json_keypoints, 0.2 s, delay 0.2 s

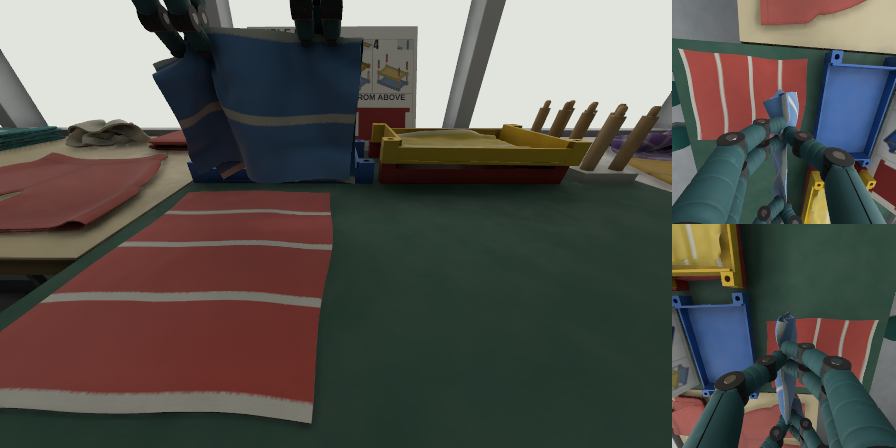R 446 16 191, 9 0 -100, -100 -1 -9, 0, tips 0 -5 146, 12 5 147, -12 6 147. L 443 130 184, 9 0 -100, 100 0 9, 0, tips 0 7 147, 12 -6 148, -12 -6 148. Base. Head 0 32. Camera 188 1 145, 85 0 -53, 0 -100 0
{"right": {"points": [435.1, 15.7, 311.0, 455.6, 16.3, 192.3, 435.7, 16.0, 190.5], "thumb": [0.0, -5.3, 146.0], "index": [11.5, 5.2, 147.1], "middle": [-11.5, 5.6, 147.5]}, "left": {"points": [432.8, 130.8, 303.3, 453.2, 130.4, 184.6, 433.3, 130.4, 182.9], "thumb": [0.0, 7.3, 146.9], "index": [11.5, -5.9, 147.6], "middle": [-11.5, -5.8, 147.7]}, "base": [0.0, 0.0, 0.000], "head": [0.001, 0.558]}

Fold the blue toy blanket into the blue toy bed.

{"right": {"points": [434.4, 15.0, 311.3, 455.0, 15.7, 192.6, 435.1, 15.4, 190.8], "thumb": [0.0, 3.5, 142.2], "index": [11.5, -1.4, 144.3], "middle": [-11.5, -1.4, 144.3]}, "left": {"points": [432.2, 130.2, 303.7, 452.6, 129.8, 185.0, 432.7, 129.9, 183.3], "thumb": [0.0, -4.3, 141.7], "index": [11.5, 2.6, 144.0], "middle": [-11.5, 3.2, 143.9]}, "base": [-0.8, 19.7, 0.000]}
